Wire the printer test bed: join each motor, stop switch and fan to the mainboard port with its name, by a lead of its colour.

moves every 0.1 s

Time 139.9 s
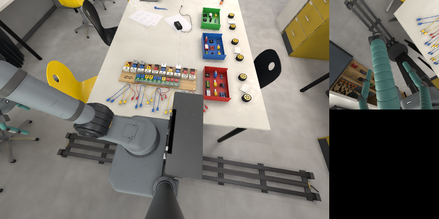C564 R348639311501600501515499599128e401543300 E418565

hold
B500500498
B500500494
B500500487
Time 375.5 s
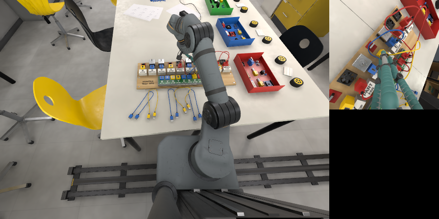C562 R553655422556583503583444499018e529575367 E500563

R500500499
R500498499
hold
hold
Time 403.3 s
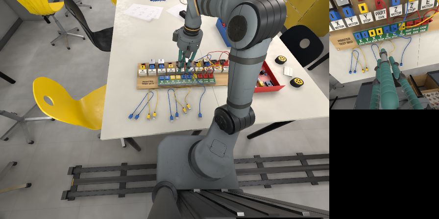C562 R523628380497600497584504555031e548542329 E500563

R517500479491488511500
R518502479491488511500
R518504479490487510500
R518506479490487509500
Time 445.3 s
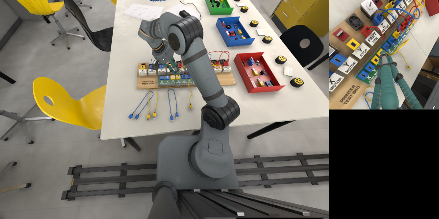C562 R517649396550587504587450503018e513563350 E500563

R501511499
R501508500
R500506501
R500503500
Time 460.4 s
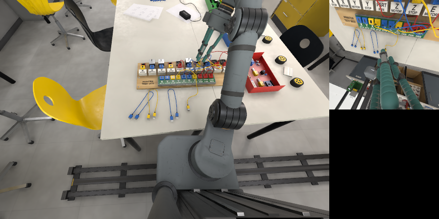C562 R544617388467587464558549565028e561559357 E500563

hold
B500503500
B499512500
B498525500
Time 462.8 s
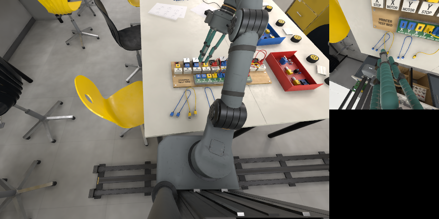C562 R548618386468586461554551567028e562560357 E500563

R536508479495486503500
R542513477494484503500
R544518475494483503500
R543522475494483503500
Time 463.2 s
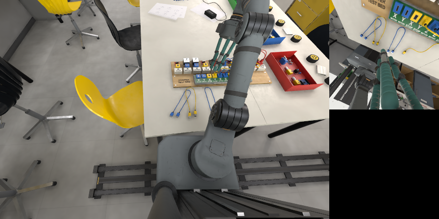C562 R563623377473582449537558573028e569563358 E500563

R543525475493484502500
R541529477493485501500
R538533479494484501500
R533537480494484501500
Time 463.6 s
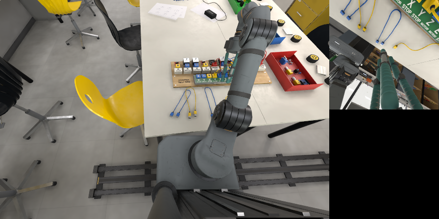C562 R583637365486574434515567573028e576568359 E500563

R529540481494484500500
R522543484495485500500
R515541487496486500500
R509532490497489499500
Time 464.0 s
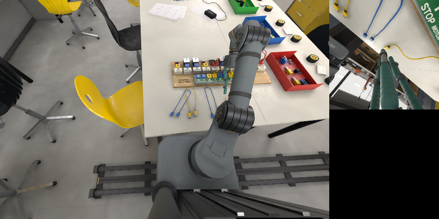C562 R591655358500568426499574568028e577576363 E500563

R504521494498493499500
R502510498
hold
hold
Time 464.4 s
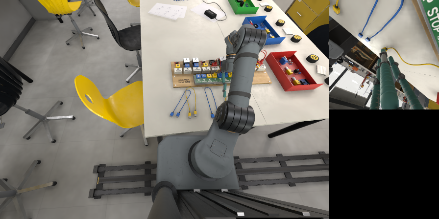C562 R592659357504567426497574567028e577579364 E500563

hold
R500503492e504497494
R501506484e507495490
R503509481e507494491
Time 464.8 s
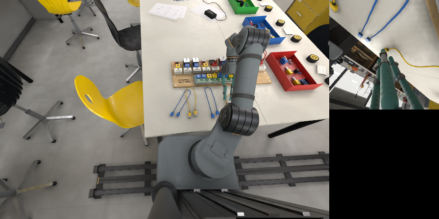C562 R593660353504567426497574567028e578578362 E500563

R502512484
R500513489
R500512494
R500508498
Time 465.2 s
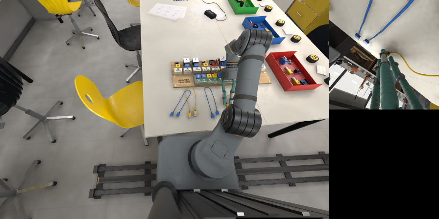C562 R593665349504567426497575567028e579578361 E500563

R500505500500500500472
R500504501
R500504501
hold
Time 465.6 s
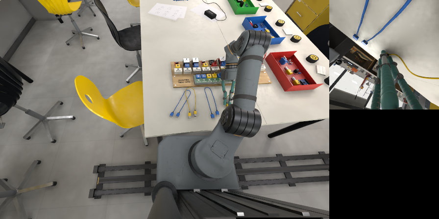C562 R593667349504567426497575567019e580579361 E500563

hold
hold
hold
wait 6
R498498500
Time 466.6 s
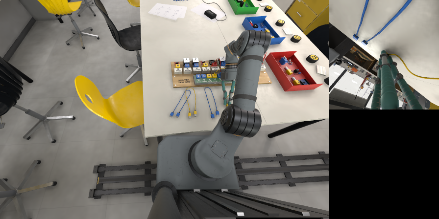C562 R593667349505567426497575567018e580579362 E500563

R499493500501501501500
R500483500503503501500
R502475500506506500500
R502469501509510500500
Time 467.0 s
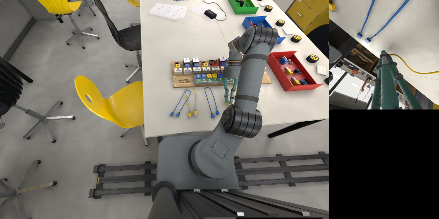C562 R593662349502569428498572569018e581572357 E500563

R502466502511512500500
R502465503512513499500
R501466505512513498500
R499468507512514498500
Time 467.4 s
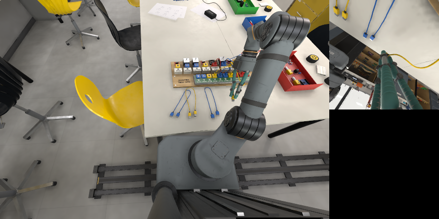C562 R594646350491582444515557581018e584557343 E500563

R498471510512514497500
R498473512512513496500
R496473514512513496500
R495475516512514496500
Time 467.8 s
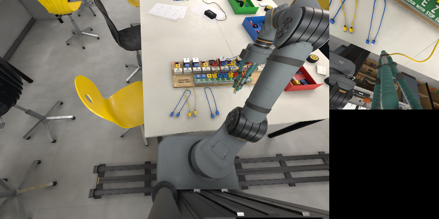C562 R593634355486592463535539585018e583547331 E500563

R494478518511514495500
R493481521511513494500
R492483524511513493500
R491485525511513492500
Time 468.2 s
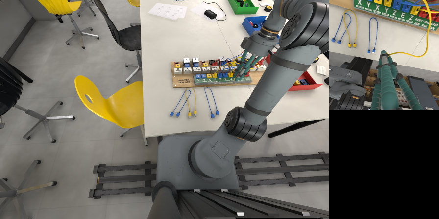C562 R590625364489598482555521581018e578542324 E500563

R490487527510513492500
R488489529510513492500
R488491531510514491500
R487494532509514490500
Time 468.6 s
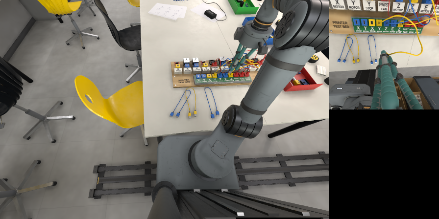C562 R586621375498600496569504572018e571540322 E500563

R487497532509513490500
R486500534509513489500e482502511
R486503534508514489500
R485506534507514489500
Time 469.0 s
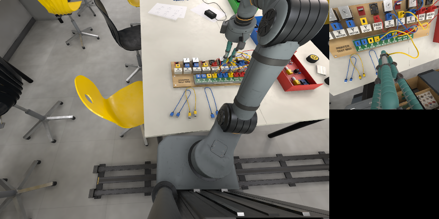C562 R581620389515599507581484556018e563541327 E500563

R485509534506513488500
R486513534506513487500
R486516533506514487500
R486520531505514488500
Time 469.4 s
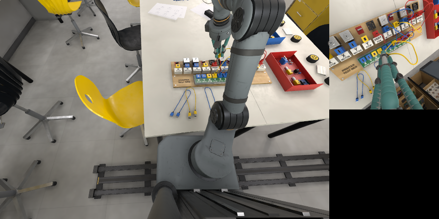C562 R575624403534594510586465537018e551546341 E500563

R486523529504513487500
R488527526503513487500
R488530523503513487500
R490533519502513487500
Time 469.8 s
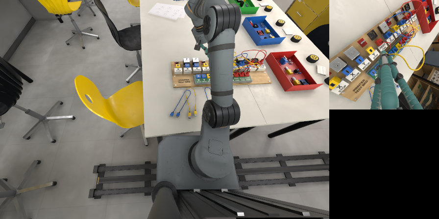C562 R568636417554584504583446515018e538559358 E500563

R491532516501512488500
R494526511501508491500
R496518506501505494500
R499508502
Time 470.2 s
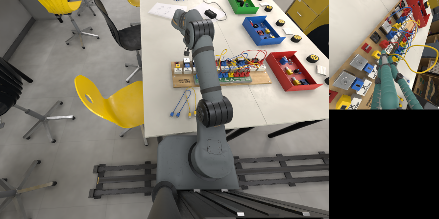C562 R566646422565576497576435504018e529575369 E500563

hold
R501500500500500500500
hold
R500500500
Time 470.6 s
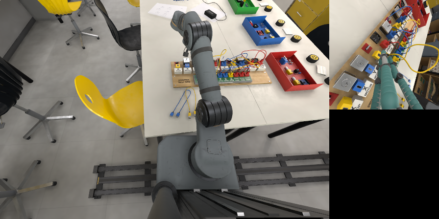C562 R565648422566575497575434503018e528576369 E500563

hold
hold
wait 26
R500505499501500496500
R500510499502499494500
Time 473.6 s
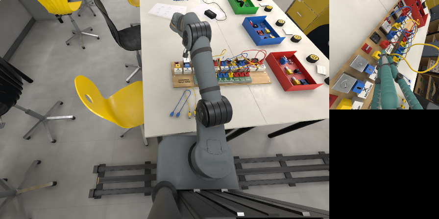C562 R565649422569573498573431502018e527576370 E500563

R499512499502499495500
R500510499
R500507500500500499500
R500505500
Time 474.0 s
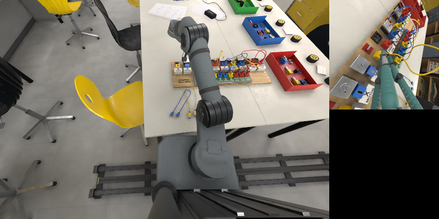C562 R565653422571570499570429502018e526578370 E500563

R500503500
hold
hold
R501506499
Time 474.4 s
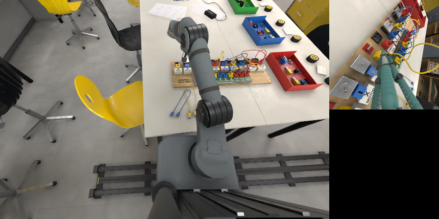C562 R565653422572570499570428502018e526579370 E500563

R501511499
R501514499
R502514499
R502513499
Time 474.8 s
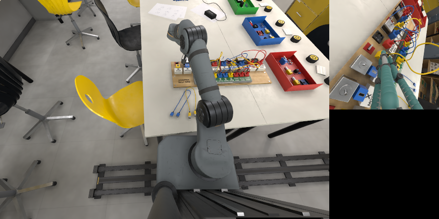C562 R565656423573569500569427502018e525581371 E500563

R502510499
hold
R502509499
R501504499
R500499499
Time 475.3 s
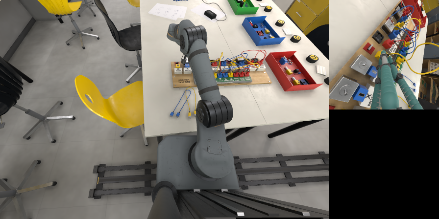C562 R565656423573569500569427502018e525581371 E500563

R500498499
hold
hold
hold
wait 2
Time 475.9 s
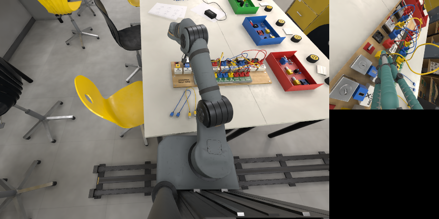C562 R565655422571570499570429502018e526580370 E500563

hold
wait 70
R499499499500500500510
R499499499500500500505
R500499499
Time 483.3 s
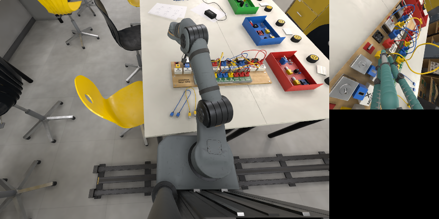C562 R565655422571570500570429502024e526579371 E500563

hold
R500500500500500500505
R496497500
R492493500
